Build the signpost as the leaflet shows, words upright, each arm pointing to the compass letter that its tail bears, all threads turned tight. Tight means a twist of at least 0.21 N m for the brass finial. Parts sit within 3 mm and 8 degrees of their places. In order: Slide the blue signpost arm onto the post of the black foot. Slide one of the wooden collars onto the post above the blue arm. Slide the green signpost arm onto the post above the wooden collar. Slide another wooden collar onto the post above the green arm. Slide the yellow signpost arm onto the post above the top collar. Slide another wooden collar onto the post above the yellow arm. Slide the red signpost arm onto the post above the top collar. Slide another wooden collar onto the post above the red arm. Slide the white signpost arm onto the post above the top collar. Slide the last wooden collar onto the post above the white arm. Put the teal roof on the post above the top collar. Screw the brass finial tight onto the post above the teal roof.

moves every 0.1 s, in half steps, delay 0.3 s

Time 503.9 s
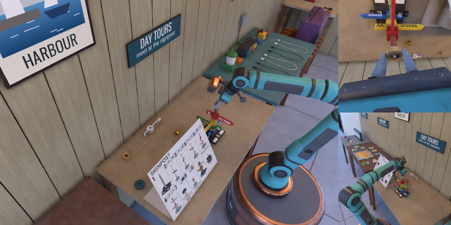C545 R570746508464592514465500406037

R501552499
R501544499
R503530500
R503514500
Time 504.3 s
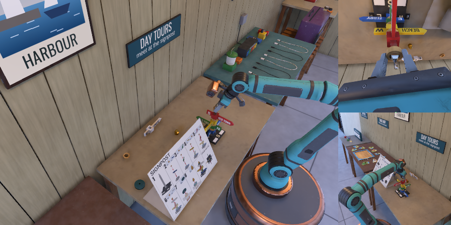C545 R570753508464592514465500406037

hold
R501500499500500500523
hold
hold
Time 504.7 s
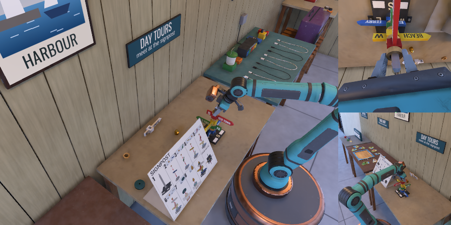C545 R570760508463592514465500406037

hold
hold
hold
R511474494
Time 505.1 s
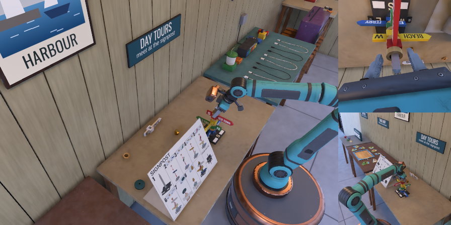C545 R570760508464592514465500406060

R518450493
R517430494501500501500
R504430499501502501500
R476442507501504501500
R449460512501504501500
